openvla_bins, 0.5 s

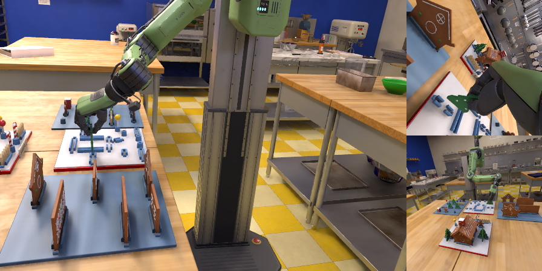R -320 -16 968, -25 68 69, -95 -4 -31, 0, tips 14 38 124, 23 52 126, 6 54 125, -10 43 56. Base. Camera 471, 8 -93 -36

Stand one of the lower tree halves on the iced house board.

125 155 140 116 138 125 1 128 128 128 128 128 128 128 128 128 128 128 128 128 128 128
